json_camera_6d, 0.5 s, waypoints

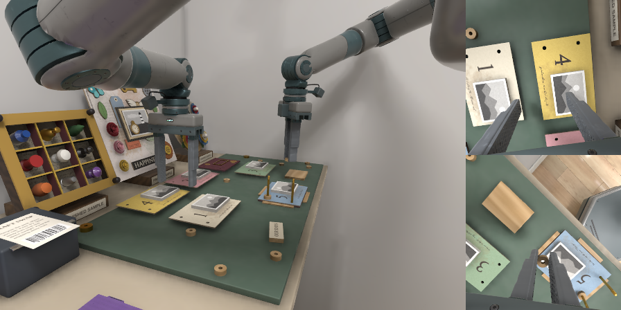R 175 5 876, -3 97 22, 24 22 -94, 19. L -142 62 730, -2 98 22, -93 -10 35, 78. Base. Camera 295, 3 -98 -22
{"right": {"position": [0.175, 0.005, 0.876], "rotation": [0.969, -0.024, 0.244, 0.244, 0.222, -0.944], "gripper": 0.019}, "left": {"position": [-0.142, 0.062, 0.730], "rotation": [-0.359, 0.194, -0.913, -0.933, -0.097, 0.347], "gripper": 0.078}, "base": [0.000, 0.000, 0.000]}

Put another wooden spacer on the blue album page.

{"right": {"position": [0.158, 0.033, 0.742], "rotation": [0.464, -0.180, 0.867, 0.885, 0.131, -0.447], "gripper": 0.013}, "left": {"position": [-0.199, 0.074, 0.728], "rotation": [-0.359, 0.196, -0.913, -0.933, -0.105, 0.344], "gripper": 0.078}, "base": [0.000, 0.000, 0.000]}
